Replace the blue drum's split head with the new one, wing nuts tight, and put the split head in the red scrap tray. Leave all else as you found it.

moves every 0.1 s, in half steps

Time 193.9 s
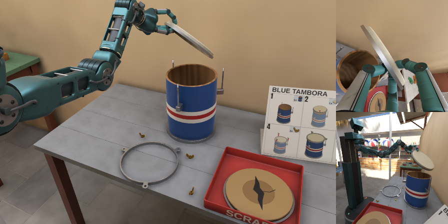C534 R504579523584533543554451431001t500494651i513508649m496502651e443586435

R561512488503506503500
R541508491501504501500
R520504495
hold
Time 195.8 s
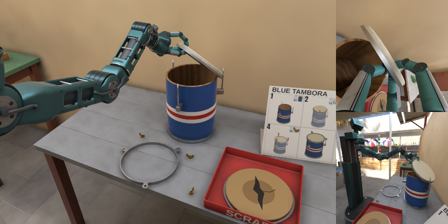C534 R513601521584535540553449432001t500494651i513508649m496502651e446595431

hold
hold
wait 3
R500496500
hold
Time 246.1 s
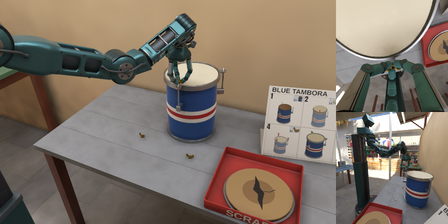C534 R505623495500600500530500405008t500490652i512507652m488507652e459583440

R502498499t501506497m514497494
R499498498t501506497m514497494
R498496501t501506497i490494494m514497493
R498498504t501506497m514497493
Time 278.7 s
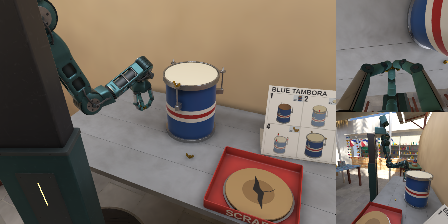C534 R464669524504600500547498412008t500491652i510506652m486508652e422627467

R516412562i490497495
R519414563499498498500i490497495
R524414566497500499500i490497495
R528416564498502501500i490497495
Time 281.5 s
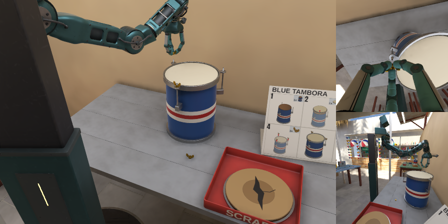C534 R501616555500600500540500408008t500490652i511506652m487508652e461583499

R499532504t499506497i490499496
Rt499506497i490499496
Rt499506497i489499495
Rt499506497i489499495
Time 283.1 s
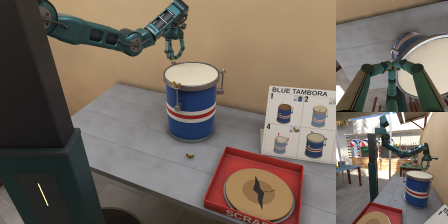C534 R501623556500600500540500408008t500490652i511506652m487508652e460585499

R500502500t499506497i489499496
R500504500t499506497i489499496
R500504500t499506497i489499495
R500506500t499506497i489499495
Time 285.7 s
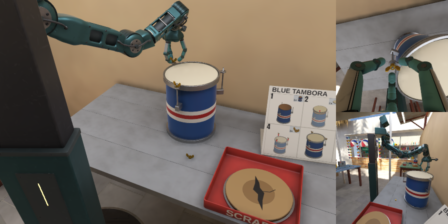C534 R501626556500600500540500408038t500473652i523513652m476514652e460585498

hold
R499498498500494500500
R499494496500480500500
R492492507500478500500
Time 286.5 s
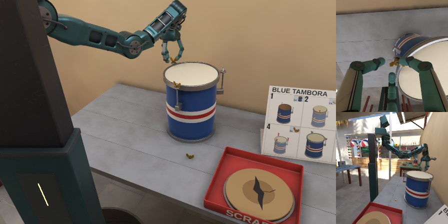C534 R498625553500600500550500414040t500472652i525514653m476514652e459587498

R538500475
R556498518
R537500538
R480500550
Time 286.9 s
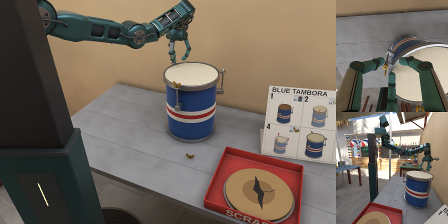C534 R505624555500600500550500414040t500471653i524514653m476514652e464577499

R441502530
R452500469
R489500434m501499500
R531500463
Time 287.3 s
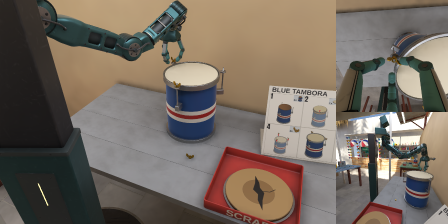C534 R498625551500600500550500414040t500472653i525514653m476514652e459588497

R554500508
R547500534
R494500547
R444500538
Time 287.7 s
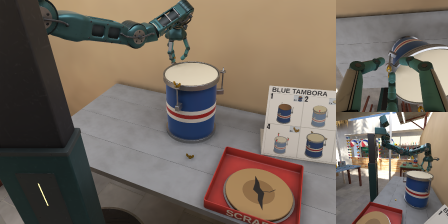C534 R503625558500600500550500414040t500472653i524514653m476514652e463577500

R446500481
R478500435
R524500455
R552502502
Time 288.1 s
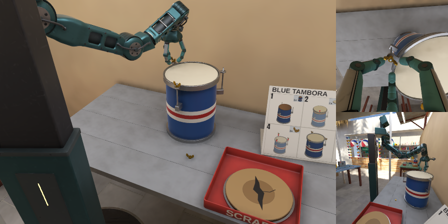C534 R501625552500600500550500414040t500472653i525514653m476514652e460588496

R554500531
R503500544
R446500545
R440502494
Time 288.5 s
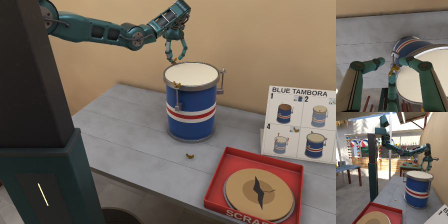C534 R499625559500600500551500414040t500472653i524514653m475514653e461580501

R471500438
R516500445
R548502491
R559500527
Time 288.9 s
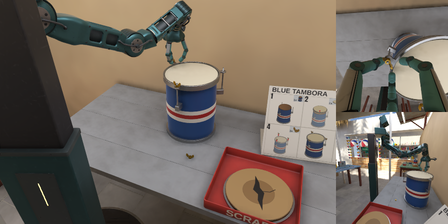C534 R503625553499600500551500414040t500471653i524514653m476514652e461584497

R516502543
R454500549
R439502507
R463500445
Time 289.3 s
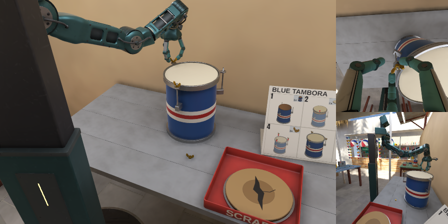C534 R498625557500600500551500414040t500472653i524514653m476514653e459583500

R508500440
R543502482
R560500523
R528500541
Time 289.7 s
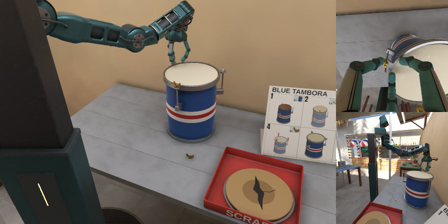C534 R506625554500600500550500414040t500471653i524514653m476514652e463580498

R465500549
R437502519
R458500454
R500498436
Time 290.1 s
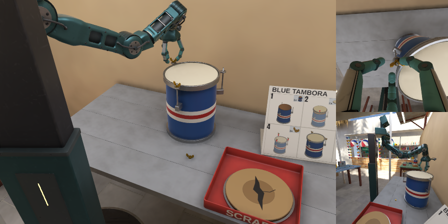C534 R497625553501600500550500414040t500472653i525515653m476514653e459587498

R537500474
R557500517
R537502538
R479500548
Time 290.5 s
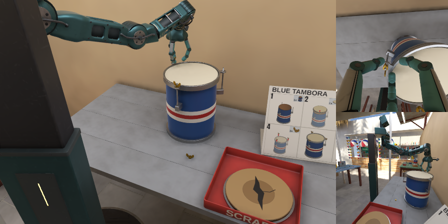C534 R505625556499600500550500414040t500472653i524514653m476514652e464578499

R440500528
R452500469
R489500436
R531500463
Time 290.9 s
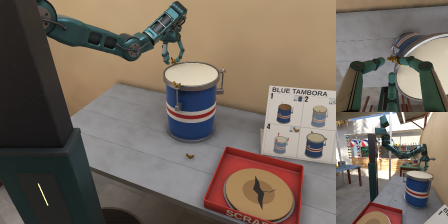C534 R498625551500600500550500414040t500472653i525514653m476514652e459589497

R557500509
R547500534
R492500548
R442500538
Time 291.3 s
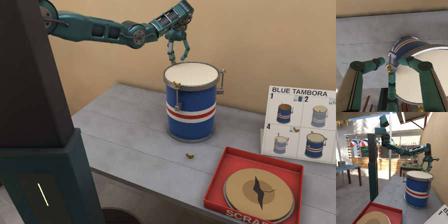C534 R503625558500600500550500414040t500472653i524514653m475514653e463578500

R448500481
R480500435
R524500455
R552502502
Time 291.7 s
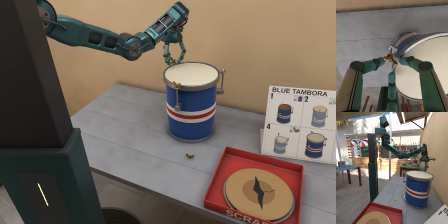C534 R501625551500600500550500414040t500472653i525514653m476514652e460588496

R554500531
R503500544
R448500545
R442502493
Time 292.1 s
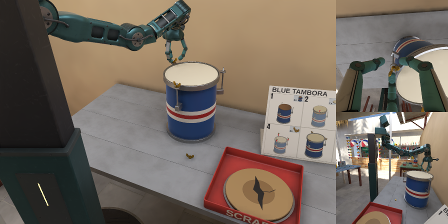C534 R501626559500600500550500414040t500472653i524514653m475514653e461580501

R469500439
R504500454
R523500504
R520498527
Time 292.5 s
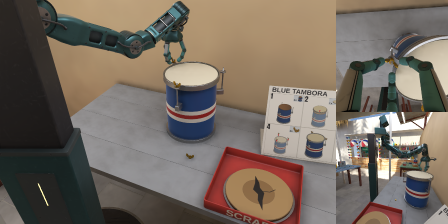C534 R500625554500600500550500414040t500472653i524514653m476514652e460586497

R508502516
hold
hold
hold
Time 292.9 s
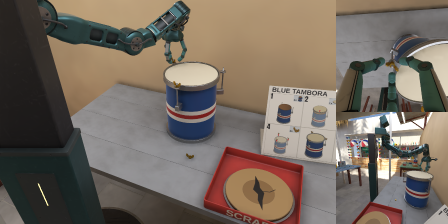C534 R501626555500600500550500414039t500472653i524514653m476514652e461584499

hold
hold
R501500502
R500500500
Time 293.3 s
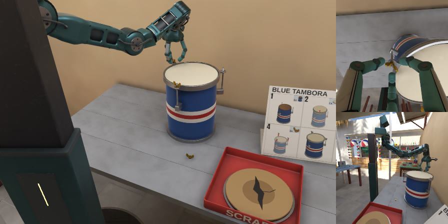C534 R501626555500600500550500414039t500472653i524514653m476514652e461584498

hold
hold
hold
R501486502
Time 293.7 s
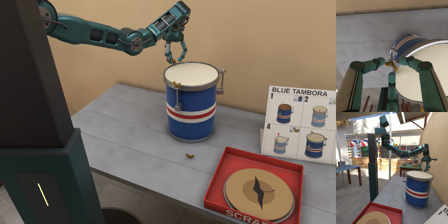C534 R501625555500600500550500414039t500472653i524514653m476514652e461584498

R502468499
R507450489501502497500
R516446475503502497500t500501500i499499500
R533464450507506489500t500504499i495497498m505497498
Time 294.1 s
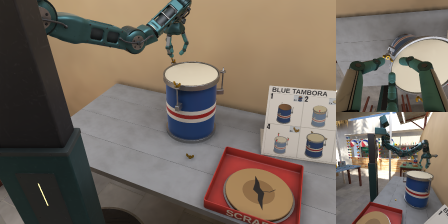C534 R504615551502600502549501413039t500473652i524514652m476514652e462582498

R545488424510508479500t500502500i498499500m502499500
R544508410509508471500t500503499i496498499m504498499
R537512410509506467500t500500501i501500501m499500501
R527510416506506470500
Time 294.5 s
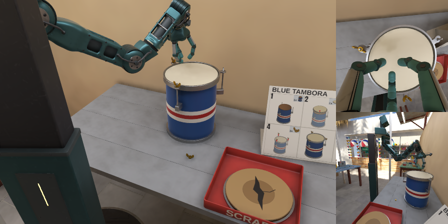C534 R513617533524597509544497410033t500475652i521512652m479512652e461596486

R517502425503504478500
R513498442501502485500
R509498461499500492500
R506500481
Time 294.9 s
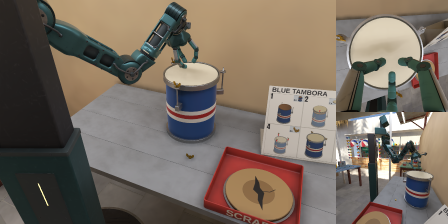C534 R516616522533594509543494410034t500475653i522513653m478513652e458603478

hold
hold
R498500501
B499500499
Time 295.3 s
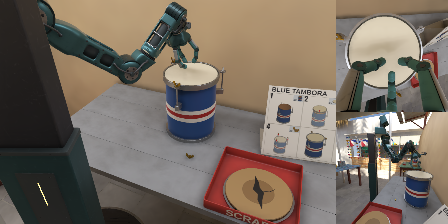C534 R516616522533594509543493410034t500475653i522513653m478513652e459603478

B493500493
B481500482
B468501468
R502496489 B456502456
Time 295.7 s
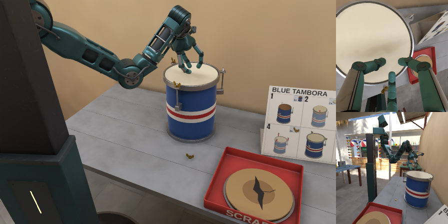C534 R520617510534594506538493408034t500475653i522513653m478513652e460603468

B446503448
R499496489 B440503444
B438503442
B438503441
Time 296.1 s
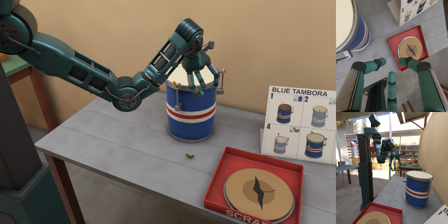C534 R529616457534594501520494402034t500475653i522513653m478513652e463603433

B442503443
B448503449
B458502460
B469501472
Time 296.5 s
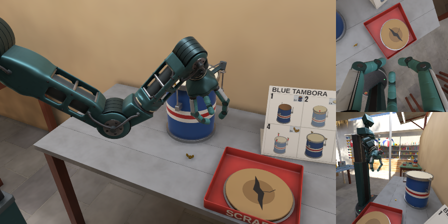C534 R529616417534594497506494400034t500475653i522513653m478513652e460603401

R501502510 B483501485
R501502513 B497500495
B510500500
B522500499
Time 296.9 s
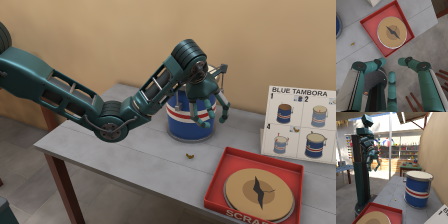C534 R529616416534594496505494400034t500475653i522513653m478513652e459603396

B533500497
B543500495
B552500494
R503502506 B558500494
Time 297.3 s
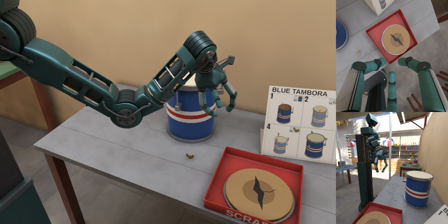C534 R537616429534594495504494400034t500475653i522513653m478513652e467603412

B564500494
B566500494
B567500494
B565500495
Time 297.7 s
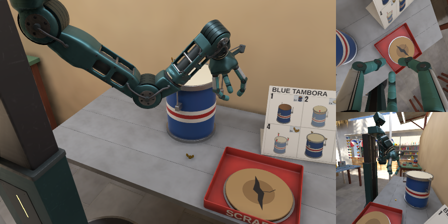C534 R552616456534594495502493400034t500475653i522513653m478513652e480603436

B561500495
B554500495
B547500496
B537500497
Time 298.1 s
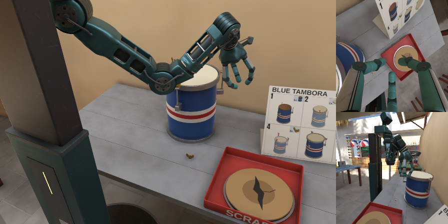C534 R561617473534594494501493400034t500475653i522513653m478513652e491603456

B527500498
B514500499
hold
hold
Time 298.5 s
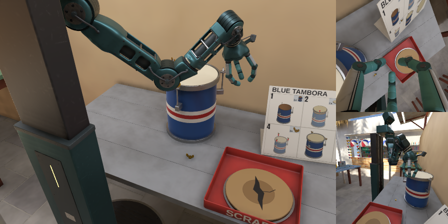C534 R565616478534594494500493400034t500475653i522513653m478513652e494603462

hold
hold
hold
hold
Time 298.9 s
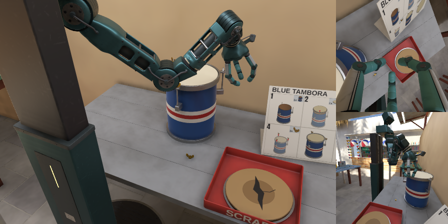C534 R565616478534594494501493400034t500475653i522513653m478513652e494603462

hold
hold
R494522494501502501500
R487548493503506506500
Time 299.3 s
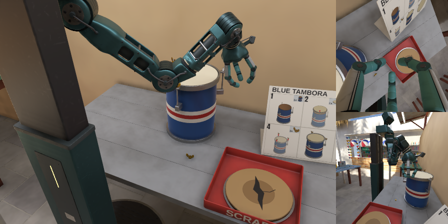C534 R564618478534594494500494400034t500475653i522513653m478513652e493603462

R477578489504508510500
R472594486506510511500
R465604484507512513500
R459602482506512511500
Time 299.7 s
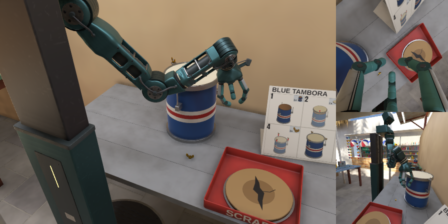C534 R557640475524597496492498400034t500475653i522513653m478513652e484612460

R455600483506512511500
R451598484506514511500
R446596486506514511500
R443596486503514511500
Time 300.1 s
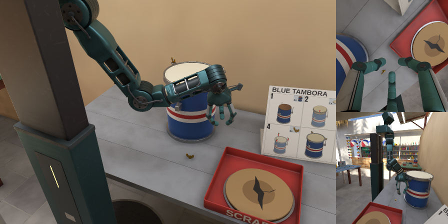C534 R546661471515599498482501402034t500475653i522513653m478513652e472620458

R439590487503512511500
R435588486503512511500
R431586487503514511500
R428584490503514511500
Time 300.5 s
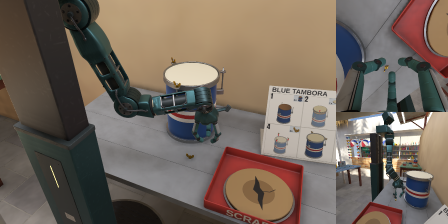C534 R532680468506600499473501404034t500475653i522513653m478513652e459626458

R432572491501512510500
R439560493500510508500
R453544496500508506500
R467532499501506504500
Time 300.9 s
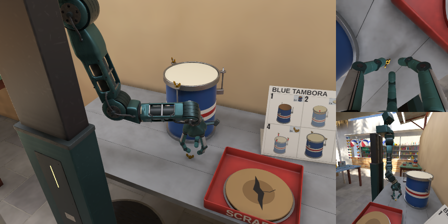C534 R520691467501600500466500406034t500475653i522513653m478513652e448629458

R484516499
hold
hold
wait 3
R499498501
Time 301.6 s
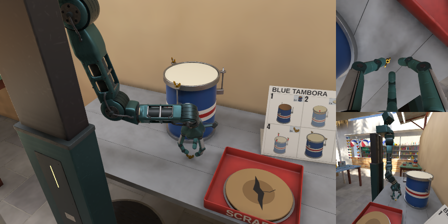C534 R518693467500600500465500406034t500475653i522513653m478513652e447629458

hold
hold
hold
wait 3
R493514507
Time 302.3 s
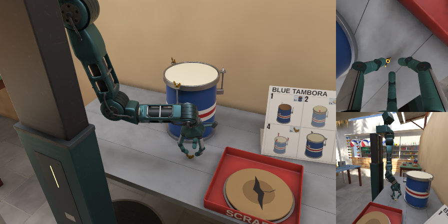C534 R518693467500600500465500406034t500475653i522513653m478513652e447629458

R487530516
R484540516499502501500
R490542510
R496536504
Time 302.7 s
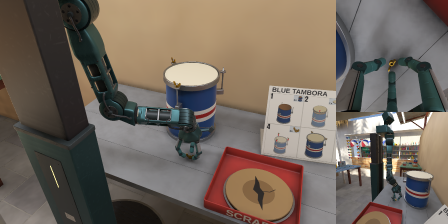C534 R516701470499600499464499407034t500475653i522513653m478513652e445629459

R500522500
R500510500
Rt500499500
R500504500500500500500
Rt500503500i498499500m502499500
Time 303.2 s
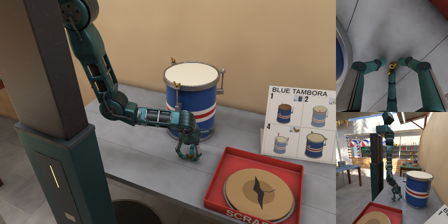C534 R516703470500600500465500407034t500475652i522513652m478513652e446629459

Rt500505500i496498500m504498500
hold
Rt500505500i496498500m504498500
Rt500505500i496498500m504498500
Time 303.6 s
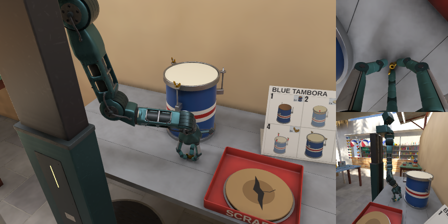C534 R516703470500600500464500407024t500480653i518510652m482510652e446629459

Rt500505500i496498500m504498500
Rt500505500i496497500m504498500
Rt500505500i496498500m504498500
Rt500505500i496497500m504498500
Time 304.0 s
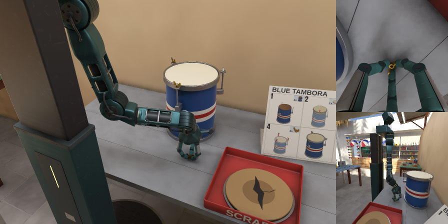C534 R516703470500600500464500407015t500485653i514508653m486508653e446629459

Rt500500499i499500500m505497500
Rt500500499
Rm506497499
Rt500505498i496497498m503498498
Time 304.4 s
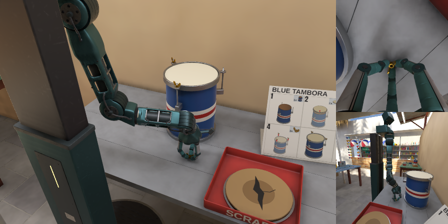C534 R515703470500600500464500407013t500484653i514508653m489506653e446629459

Rt500509497i492495496m506497496
Rt500512495i488493493m509495494
Rt500510496i489493494
Ri490493495
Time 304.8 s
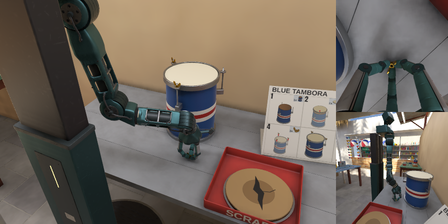C534 R516703470500600500465500406009t500486652i512507652m491505651e446629459

Ri490493495m507496496
Ri491493495
Ri491493495
Ri491493495
R499502499i491493495
R499488499i491492495m506495497
